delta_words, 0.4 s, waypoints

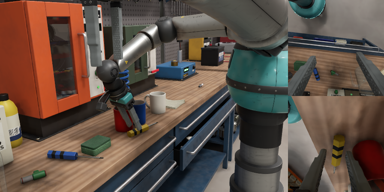R -48 343 876, 30 90 31, -72 0 70, 38. L -69 57 498, 0 100 0, -33 0 -95, 80. Camera 384, -1 26 96, 100 4 0

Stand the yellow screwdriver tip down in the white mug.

R right 8 down 23 away 7 tipaway 0 L right 0 tipaway 0
